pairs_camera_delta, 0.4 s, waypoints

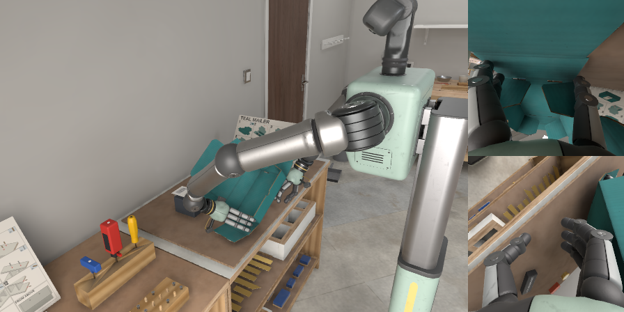R 206 183 1448, -49 86 18, -73 -28 -63, 51, tips 0 -35 145, 23 33 147, 0 33 147, -23 33 147. L 16 252 1382, 72 35 60, -56 -21 80, 119, tips 0 60 152, 23 -86 141, 0 -77 145, -23 -102 130. Base. Camera 1654, -3 -92 -40

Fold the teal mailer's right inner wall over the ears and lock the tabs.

R: position x=+2 y=+0 z=+1 rotation rx=+0.4 ry=+0.4 rz=-0.8 grip=-1 thumb thumb_x=+0 thumb_y=+0 thumb_z=+0 index index_x=+0 index_y=+0 index_z=+0 middle middle_x=+0 middle_y=+0 middle_z=+0 ring ring_x=+0 ring_y=+0 ring_z=+0 | L: position x=+1 y=+1 z=+1 rotation rx=-0.5 ry=+0.5 rz=-0.2 grip=-2 thumb thumb_x=+0 thumb_y=-2 thumb_z=+1 index index_x=+0 index_y=+3 index_z=+1 middle middle_x=+0 middle_y=+0 middle_z=+0 ring ring_x=+0 ring_y=+1 ring_z=+2 | base forward=+0 left=+0 turn_left=+0.0
